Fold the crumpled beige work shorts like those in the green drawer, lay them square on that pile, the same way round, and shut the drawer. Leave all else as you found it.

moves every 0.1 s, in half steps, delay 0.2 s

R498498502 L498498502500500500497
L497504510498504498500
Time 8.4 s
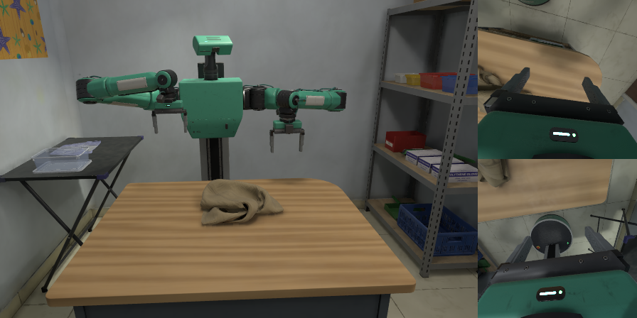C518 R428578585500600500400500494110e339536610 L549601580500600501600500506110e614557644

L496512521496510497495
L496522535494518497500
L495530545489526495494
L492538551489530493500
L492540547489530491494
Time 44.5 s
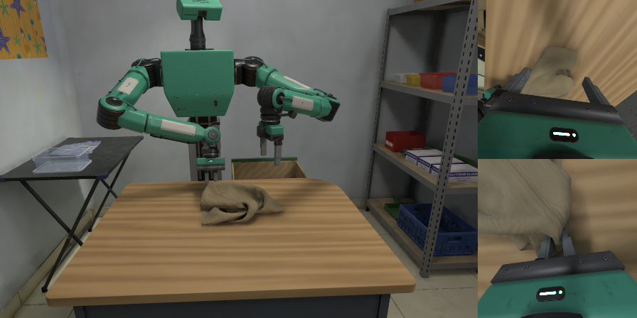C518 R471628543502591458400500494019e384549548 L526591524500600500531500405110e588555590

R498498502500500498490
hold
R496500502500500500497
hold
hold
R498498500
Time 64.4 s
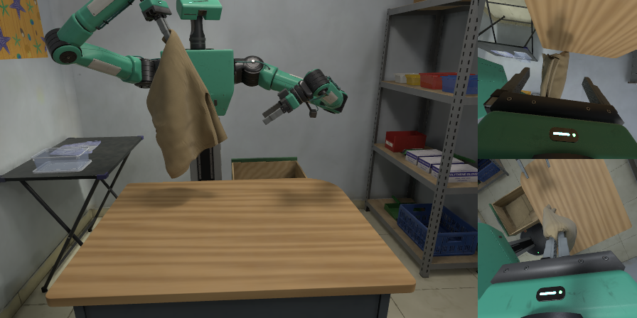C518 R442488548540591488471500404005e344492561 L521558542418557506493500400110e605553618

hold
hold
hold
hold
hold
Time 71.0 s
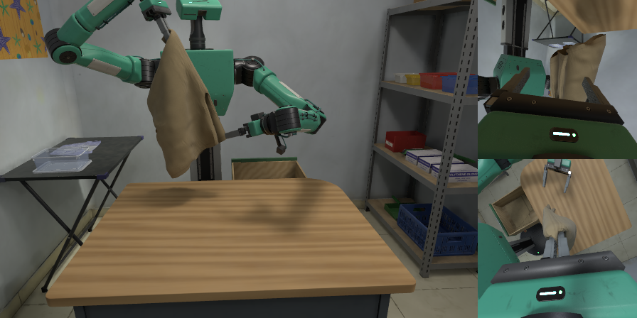C518 R442488548540591488471500404005e344492561 L495568532433531568429500430110e568566578

hold
L500498504500500500500
hold
L500498502
hold
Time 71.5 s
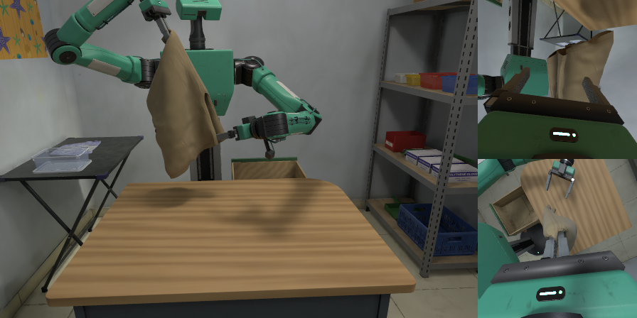C518 R442488548540591488471500404005e344492561 L492569532437529572425500434110e566565576

hold
hold
hold
hold
hold
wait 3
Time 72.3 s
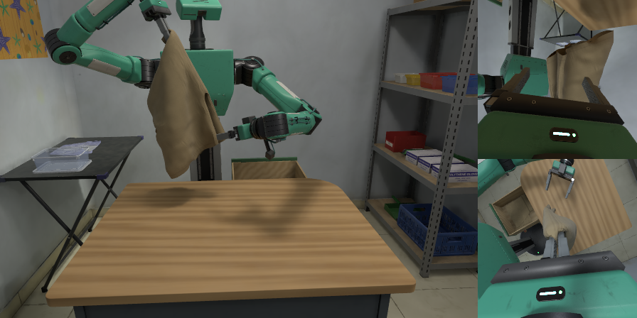C518 R442488548540591488471500404005e344492561 L492569532437529572425500434110e566565576

L493500509500504500500
L484502516498508500494
L475506527498512498500e491494489
L470510534498516498490e492486487
L470512538498518498500e486492488
L471512540498518498500e483504492
L471512542500512500500e488512498
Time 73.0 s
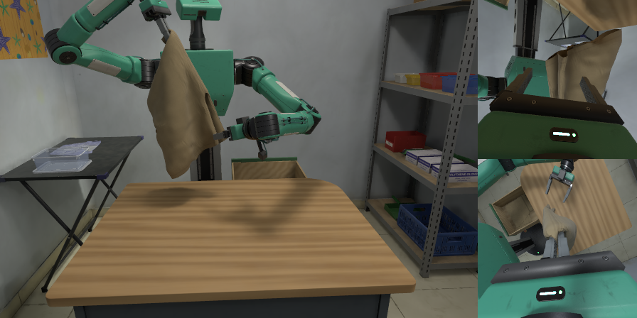C518 R442488548540591488471500404005e344492561 L487571538445530578418500442100e564564574

L473512540500504500496
L477514539
L479514541500500500500
L482510534
L487506526
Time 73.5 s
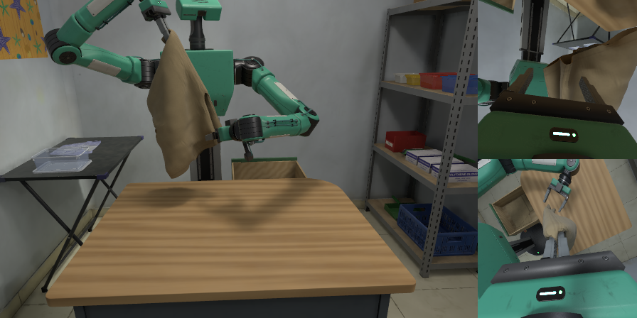C518 R442488548541591488471500404005e344492561 L479575548451531581415500448096e564568576

L494502515
hold
hold
hold
hold
hold
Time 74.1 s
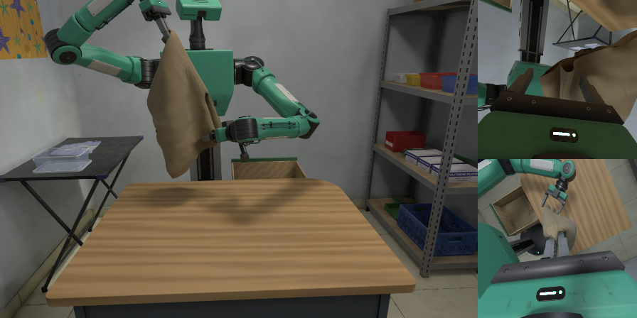C518 R442488548541591488471500404005e344492561 L477576552451531581415500448096e565570577

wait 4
L500500502500500500479
hold
hold
hold
L498498502500500500480
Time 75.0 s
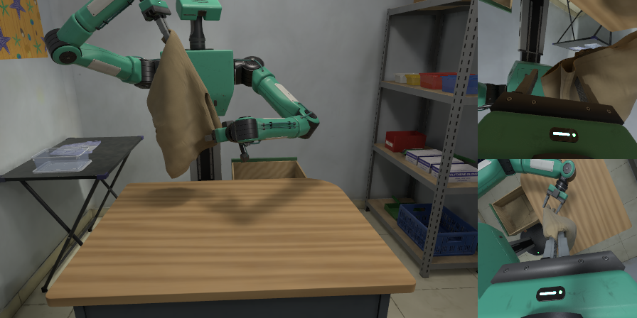C518 R442488548541591488471500404005e344492561 L477576552451531581415500448075e565570577

hold
hold
hold
L500498504500500500490
L500498504500500500490
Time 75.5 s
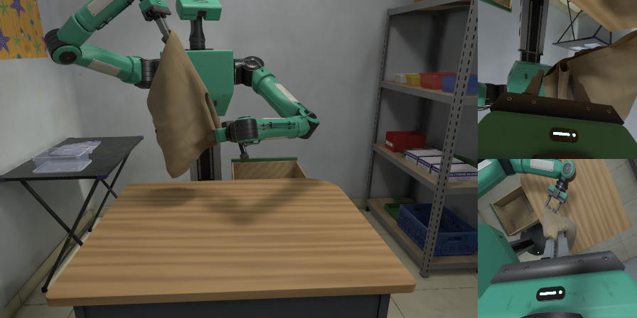C518 R442488548541591488471500404005e344492561 L477576552451531581415500448055e564570577

L500498502498500500490
L500498502
hold
hold
L500498502500500500490
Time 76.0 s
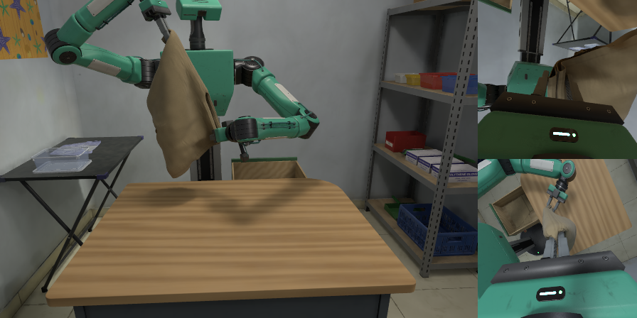C518 R442488548541591488471500404005e344492561 L477576552451531581415500448035e565570577

L500498502500500500490
L500498502500500500490
L500498504500500500490
L500498504500500500503
hold
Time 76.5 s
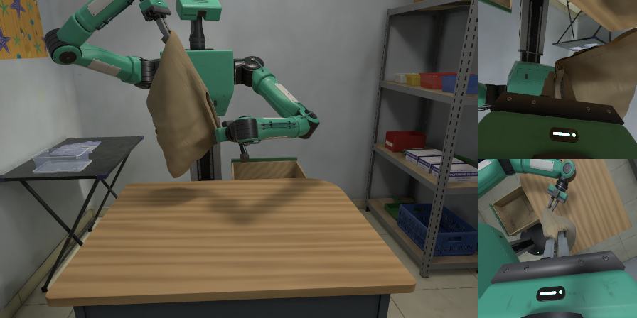C518 R442488548541591488471500404005e344492561 L477576552451531581415500448015e565570577

L500498502500500500491
L500500502500500500491
L498500502500500500495
hold
L500498502
